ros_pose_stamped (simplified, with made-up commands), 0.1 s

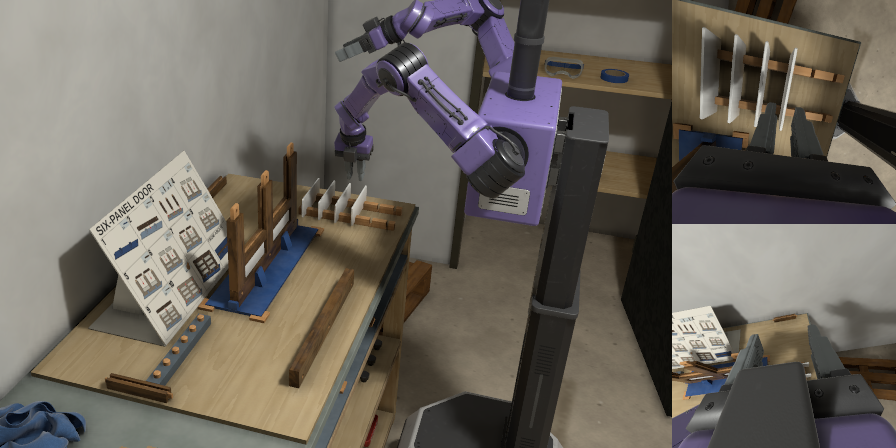R 514 -157 1330, 87 -1 -49, -1 -100 0, 60. L 460 -113 1005, -2 -27 -96, -100 0 2, 22. Base. Camera -12 1736 1924, 24 -84 -49, -96 -29 3
right_pose: {position: {x: 0.5139, y: -0.1568, z: 1.3299}, orientation: {x: 0.864, y: -0.002, z: 0.503, w: 0.002}}
right_gripper: {position: 0.0605}
left_pose: {position: {x: 0.4601, y: -0.1130, z: 1.0049}, orientation: {x: 0.702, y: -0.699, z: 0.089, w: 0.101}}
left_gripper: {position: 0.0223}
base: {forward: 0.0000, left: 0.0000, turn_left: 0.000}

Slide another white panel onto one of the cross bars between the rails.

right_pose: {position: {x: 0.5138, y: -0.1576, z: 1.3299}, orientation: {x: 0.864, y: -0.002, z: 0.503, w: 0.001}}
left_pose: {position: {x: 0.4531, y: -0.1523, z: 0.9698}, orientation: {x: 0.702, y: -0.700, z: 0.090, w: 0.097}}
